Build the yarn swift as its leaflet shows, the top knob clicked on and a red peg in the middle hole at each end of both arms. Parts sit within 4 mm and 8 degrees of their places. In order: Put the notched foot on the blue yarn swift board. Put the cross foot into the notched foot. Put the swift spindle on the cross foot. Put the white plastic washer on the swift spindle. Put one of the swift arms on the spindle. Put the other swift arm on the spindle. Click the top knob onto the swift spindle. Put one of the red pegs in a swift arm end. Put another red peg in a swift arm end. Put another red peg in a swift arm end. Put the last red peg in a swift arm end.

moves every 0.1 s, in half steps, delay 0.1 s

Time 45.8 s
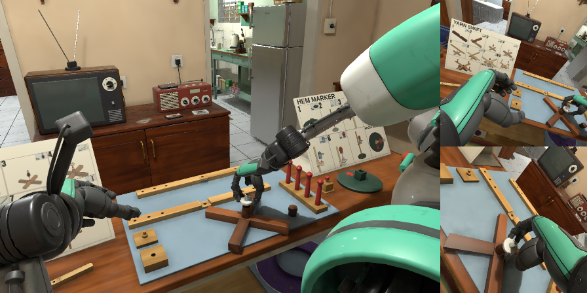C523 R519620426498600501420498560028t515526624i524569626m506568625r490543556l478542551e614555450 L462571350548561563580500440048t515485624i521422625m504422625r488421622l473419609e488613271

R498518501
hold
hold
hold
hold
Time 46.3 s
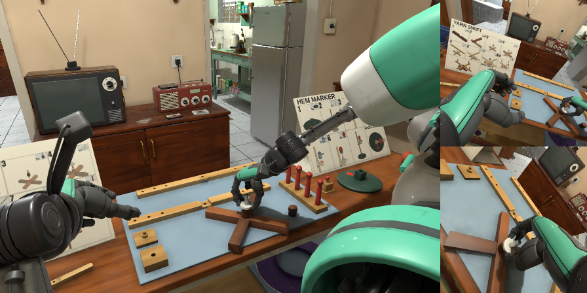C523 R519623426497600501420497560028t515526624i524569626m506568625r490543556l478542551e613556450 L462571350548561563580500440048t515485624i521422625m504422625r488421622l473419609e488613271

hold
R500506503
Rt502508498i498493498
hold
Rt501510498i498492498m500497499
Rt501512498m500496499
Rt500509498i499493498m500497499
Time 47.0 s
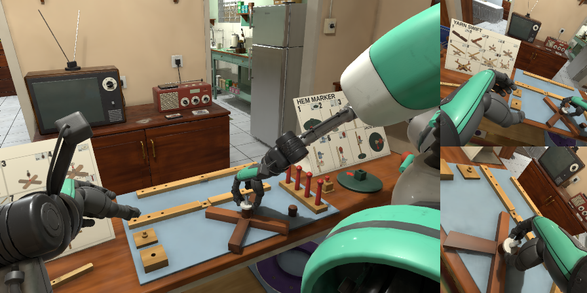C523 R519623426497600501420497560028t516526624i523569625m506568625r490543556l478542551e613556450 L462571350548561563580500440048t515485624i521422625m504422625r488421622l473419609e488613271

Rt500503500i500498500m500499500
Rt500499500i500501500m500501500
Rt500498500i500501500m500502500
Rt500498500i500502500m500502500
Rt500497500i500502500m500503500
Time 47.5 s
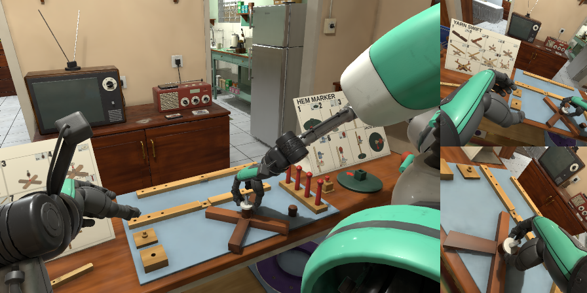C523 R519623426497600501420497560031t515524625i524571626m506569625r490543556l478542551e613556450 L462571350548561563580500440048t515485624i521422625m504422625r488421622l473419609e488613271

R498502501t500495500i500505500m500506500r500499501l500499501
Rt500495500i500505500m500506500r500499502l501497503
Rt500496500r500500505l500499504
Rr500499504l501498504
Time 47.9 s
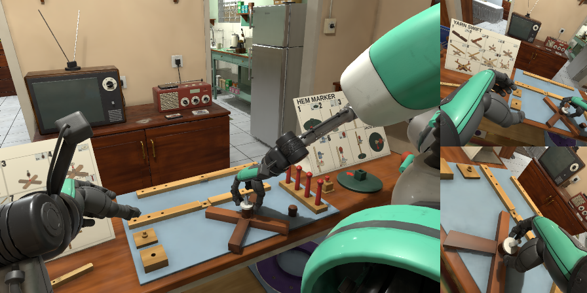C523 R519623426497600501420497560041t515520624i524575626m506574625r490542557l478541552e613556450 L462571351548561563580500440048t515485624i521422625m504422625r488421622l473419609e488613271

Rr500499507l501499506
Rl501499504
Rr500499504
Rr500500502l500500501
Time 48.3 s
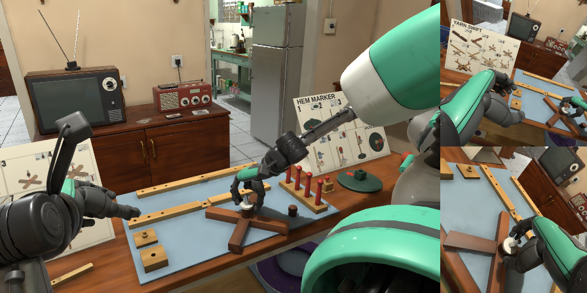C523 R519623426497600501420497560044t515518624i524576626m506576625r490541564l479539558e613556450 L462571351548561563580500440048t515485624i521422625m504422625r488421622l473419609e488613271

Rr500500501l500500501
R498502501t500501500i500499500
R498492501m500499500
R498480501e513482498
R497460502
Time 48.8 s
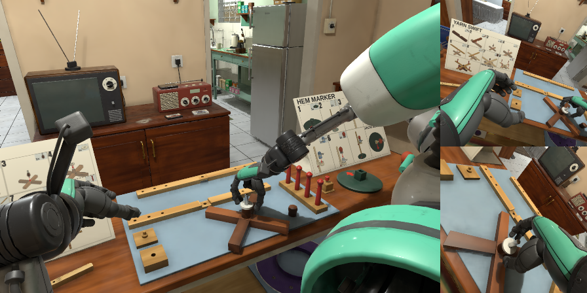C523 R519622426497600501420497560043t515518625i524576626m506576625r490540566l478539559e614556450 L462571351548561563580500440048t515485624i521422625m504422625r488421622l473419609e488613271

R495444506500502500500
R482442520500510500500
R467450536499518498500
R449464549499528498500e459474495
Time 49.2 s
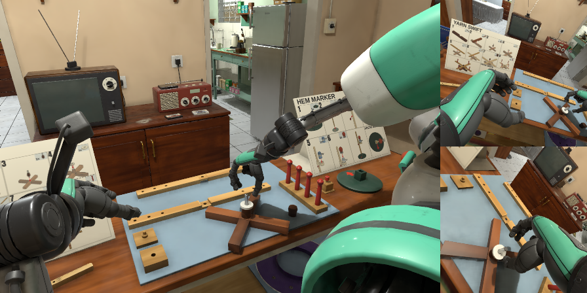C523 R517611428497600501423497564042t515518625i524576626m506575625r490540566l478539559e614552449 L463571350548561563580500440048t515485624i521422625m504422625r488421622l473419609e488613271

R440476560499534498500e446476489
R436494565500536497500e441480490
R436514565502536499500
R440542560502534499500
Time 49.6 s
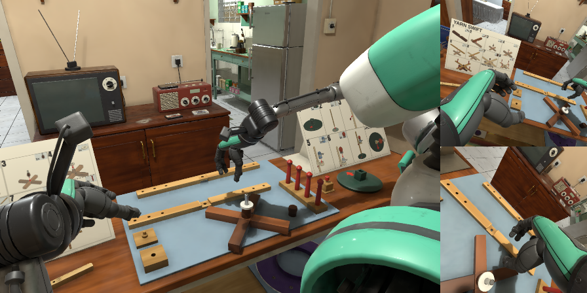C523 R505607440499600500440499580042t515518625i524576626m506575625r490540566l478539559e603548448 L462571350548561563580500440048t515485624i521422625m504422625r488421622l473419609e488613271

R448566554500530500500
R459576542500522500500
R470572531501516502500e468520493
R483558517
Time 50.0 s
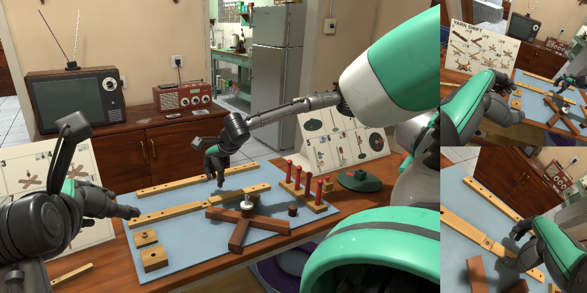C523 R496619450500600500457500590042t515518625i524576626m506575625r490540566l478539559e589553446 L462571351548561563580500440048t515485624i521422625m504422625r488421622l473419609e488613271

R493540507
R498522504
R498510504500500500500
hold
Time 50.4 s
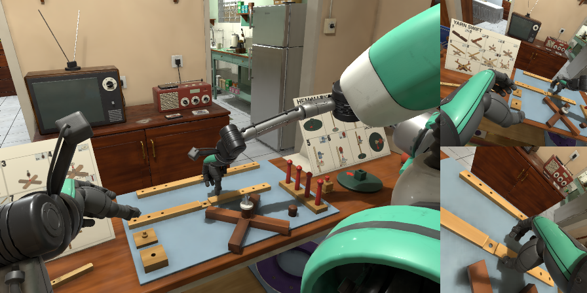C523 R494625451500600500459500591042t515518625i524576626m506575625r490540566l478539559e586556445 L462571350548561563580500440048t515485624i521422625m504422625r488421622l473419609e488613271

R497504500
R497504500
R499514498
R498526497
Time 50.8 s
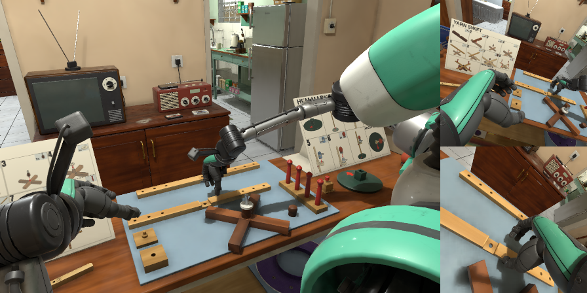C523 R494626451500600500459500591042t515518625i524576626m506575625r490540566l478539559e586556445 L462571350548561563580500440048t515485624i521422625m504422625r488421622l473419609e488613271

R498540497
R497548500t500502500i500497500m500498501
R498544501t500507499i500496499m500497500
R498534501t500502500i500498500m500498500
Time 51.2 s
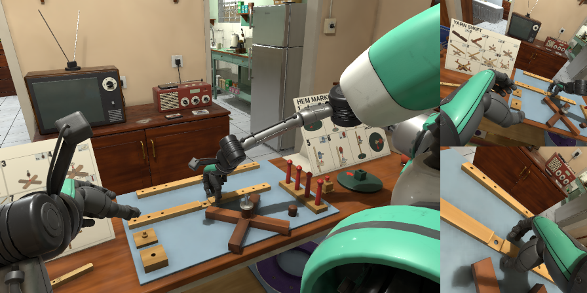C523 R495633450500600500459500591040t515519624i524574626m506574625r490540566l478539559e584559445 L462571350548561563580500440048t515485624i521422625m504422625r488421622l473419609e488613271

R496518501
R496510501
hold
Rt500502500i500497500m500497500
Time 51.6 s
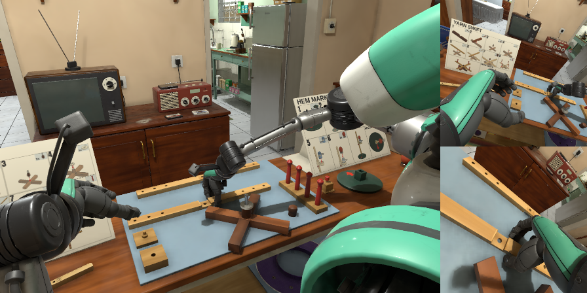C523 R494636450500600500459500591037t515521624i524573626m506573625r490540566l478539559e584561445 L462571350548561563580500440048t515485624i521422625m504422625r488421622l473419609e488613271

Rt500508500i500491500m500492500
Rt500512500i500488500m500488500
Rt500504499i500497499m500498499
Rt501519494i499492497m500493496r500500498l501500498
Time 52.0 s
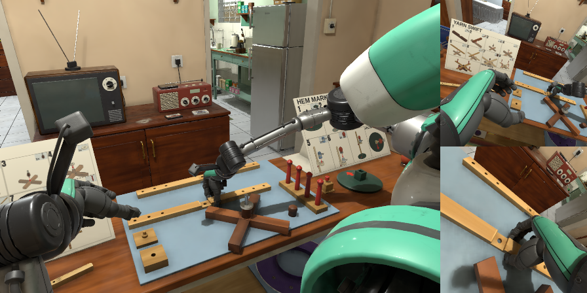C523 R494636450500600500459500591027t515525625i524566626m506566626r490540566l478539559e584561445 L462571351548561563580500440048t515485624i521422625m504422625r488421622l473419609e488613271

Rt503534486i497485494m499487493r500500497
Rt504539482i497481493m499482492l501500497
Ri497480493r500500497
Rt505538482i498478492m500480491r500500497l501500497
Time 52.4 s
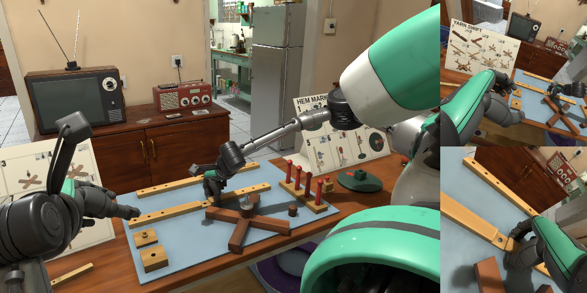C523 R494637450500600500459500591024t515528624i523567625m505567625r490540563l479539557e584561445 L462571351548561563580500440048t515485624i521422625m504422625r488421622l473419609e488613271

hold
Rr500500497l500501498
Rl500500498
hold
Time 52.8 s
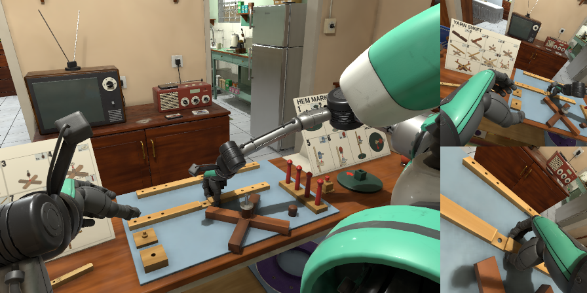C523 R494636450500600500459500591024t515528624i525567625m507567625r490540560l479540554e584561445 L462571351548561563580500440048t515485624i521422625m504422625r488421622l473419609e488613271

Rr500501498l500501498
R498500501
hold
Rt505538482r500501499l500501499
hold
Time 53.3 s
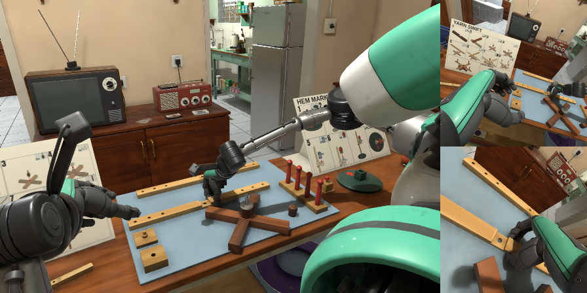C523 R494636450500600500459500591024t515528624i525567625m507567625r490541557l479541552e584561445 L462571351548561563580500440048t515485624i521422625m504422625r488421622l473419609e488613271

R497504502
R497496502r499501499
R497484502e510480503
R498466501e514466502
R500446500500498500500e520462503
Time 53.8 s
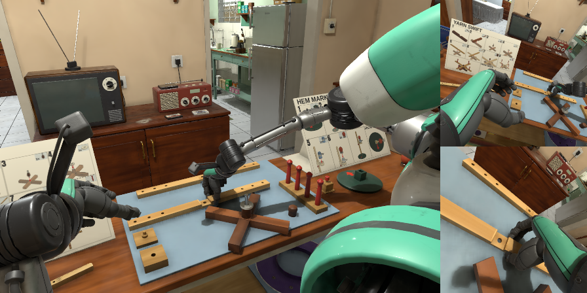C523 R494634450500600500459500591024t515528624i525567625m507567625r490542556l478541551e584560445 L462571351548561563580500440048t515485624i521422625m504422625r488421622l473419609e488613271

R508434494500492500500
R523436484499480498500
R534448478497470500500
R539462475497464500500
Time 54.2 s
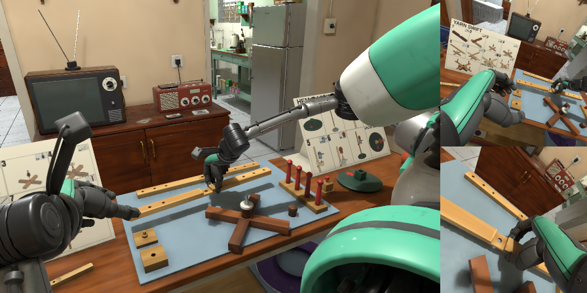C523 R497622448500600500453500588024t515528624i525567625m507567625r489542556l478541551e589554446 L462571350548561563580500440048t515485624i521422625m504422625r488421622l473419609e488613271

R541472471498462501500
R541476468498460501500
R542476470496460501500t506538482
R544478471496462501500e578492503
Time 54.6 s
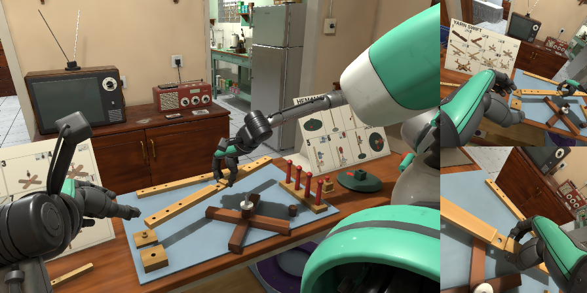C523 R505614442499600500431499573024t515528624i525567625m507567625r489542556l478541551e603552449 L462571351548561563580500440048t515485624i521422625m504422625r488421622l473419609e488613271

R542476473497462500500
R541478471497460500500
R539482472497462500500
R536488474498466501500
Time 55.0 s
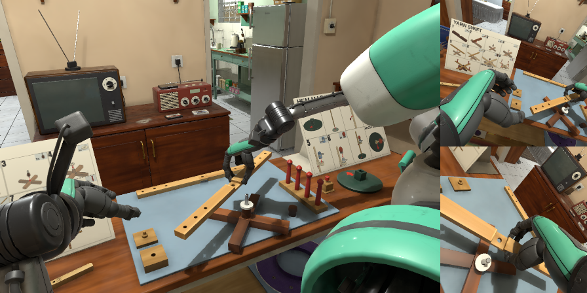C523 R514609436499600498414500551024t516528624i525567625m507567625r489542556l478541551e617552449 L462571350548561563580500440048t515485624i521422625m504422625r488421622l473419609e488613271

R526500481498474501500
R513516491497486500500
R503522498
R498514501
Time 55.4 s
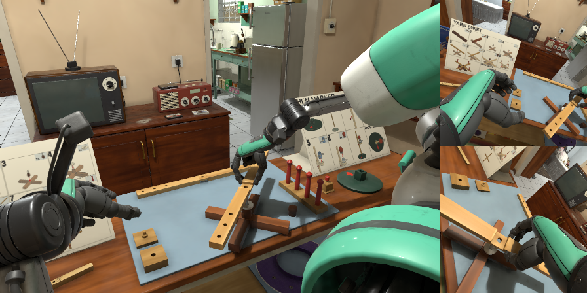C523 R520608432499600498406499534024t516528624i525567625m507567625r489542556l478541551e625554449 L462571350548561563580500440048t515485624i521422625m504422625r488421622l473419609e488613271

hold
hold
R499504506498500501500
R500508507
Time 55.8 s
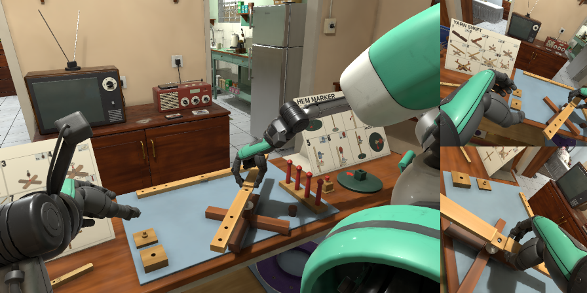C523 R520610432499600497406500534024t516528624i525567625m507567625r489542556l478541551e625554449 L462571351548561563580500440048t515485624i521422625m504422625r488421622l473419609e488613271

R500508507
R499508506501500502500
R499510506
R500514503
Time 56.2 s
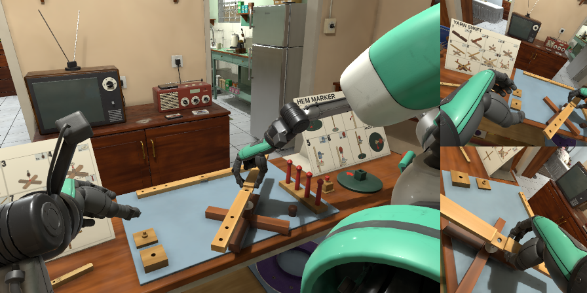C523 R521611433498600497406499534024t516528624i525567625m507567625r489542556l478541551e626555449 L462571351548561563580500440048t515485624i521422625m504422625r488421622l473419609e488613271

R498516501
R497518502
R497522502
R498526501
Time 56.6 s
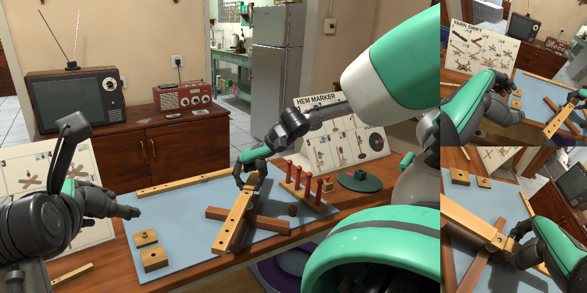C523 R521613433498600498406499534024t516528624i525567625m507567625r489542556l478541551e626556449 L462571351548561563580500440048t515485624i521422625m504422625r488421622l473419609e488613271

R498528501e509498499
R498526501e512500499
R497520502e509502499
R498514501
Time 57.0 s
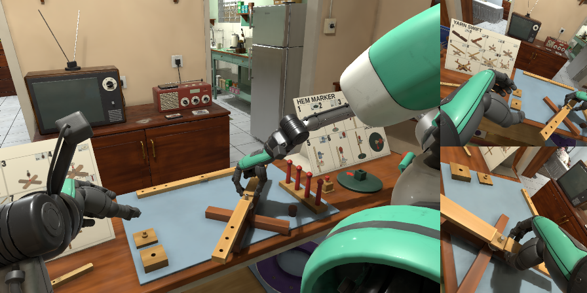C523 R521618433498600498406499534024t516528624i525567625m507567625r489542556l478541551e625557449 L462571351548561563580500440048t515485624i521422625m504422625r488421622l473419609e488613271

hold
R498504501
hold
hold
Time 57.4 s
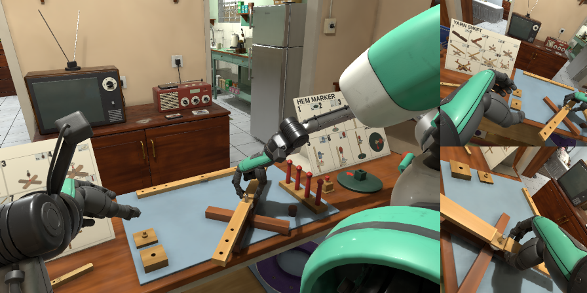C523 R521620433498600498406499534024t516528624i525567625m507567625r489542556l478541551e625557449 L462571351548561563580500440048t515485624i521422625m504422625r488421622l473419609e488613271

hold
hold
Rt504530488i497483494m498485494
Rt501511497i499494498m499495498
Rt500499500i500501500m501500500
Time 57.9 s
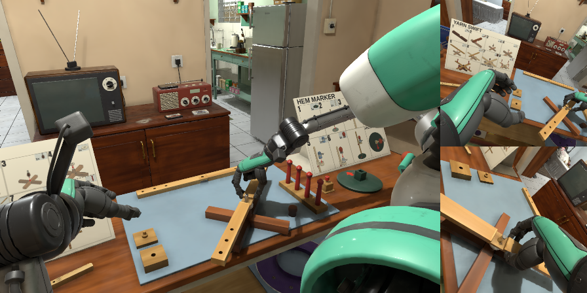C523 R521620433498600498406499534024t516528624i525567625m506567625r489542556l478541551e625557449 L462571351548561563580500440048t515485624i521422625m504422625r488421622l473419609e488613271

Rt500499500i500501500m501501500
Rt500499500i500502500m501502500
Rt500499500i500502500m500502500
Rt500494500i500505500m500506500r500499501l500499501
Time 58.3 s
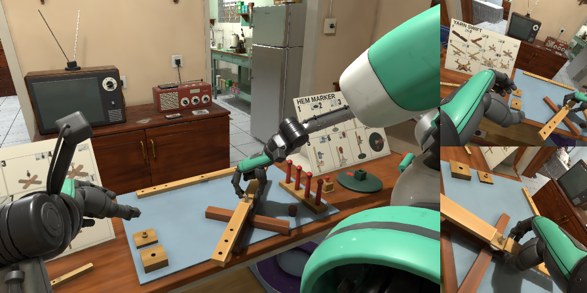C523 R521620433498600498406499534029t516525624i525569625m507569625r489542556l478541551e625557449 L462571351548561563580500440048t515485624i521422625m504422625r488421622l473419609e488613271

Rt499493500m499506500r500499504l501498503
Rt499496500i499502500m499504500l501498505
Rm499500500r500499507
Ri499500500
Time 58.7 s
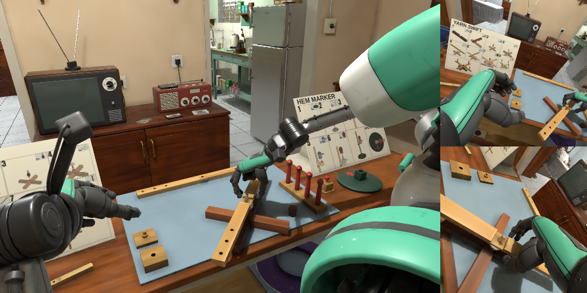C523 R521620433498600497406499534040t516520624i524573625m507575625r490541560l479539555e625557449 L462571351548561563580500440048t515485624i521422625m504422625r488421622l473419609e488613271

Rr500499505l500500502
Rr500500502
Rl500500502
hold
Rt500498500i500502500m500502500l501500502
R500492503
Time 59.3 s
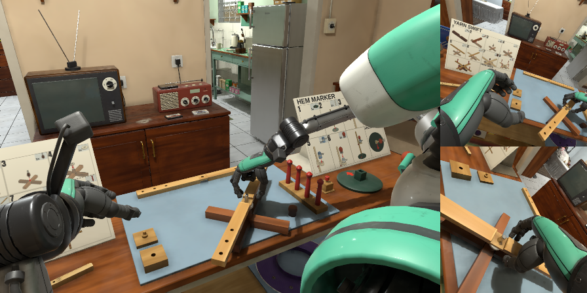C523 R521620433498600497406499534039t515520624i524573625m506574625r490540566l478539558e625557449 L462571351548561563580500440048t515485624i521422625m504422625r488421622l473419609e488613271

R500478503
R498460504
R496452508500504500500
R487462524500508500500
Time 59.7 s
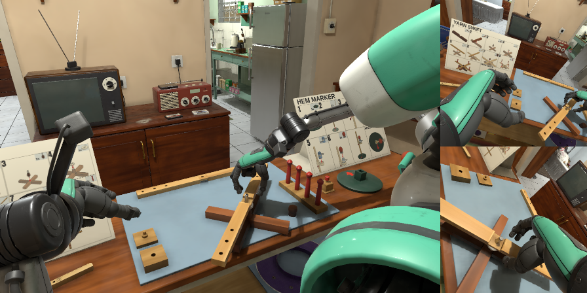C523 R521615433498600497406499534043t515518624i524575625m506576625r490540566l479539559e626556449 L462571351548561563580500440048t515485624i521422625m504422625r488421622l473419609e488613271

R477482541499514498500
R465504562499522498500
R458516579502530499500e468492503
R453520590502534499500e460488502
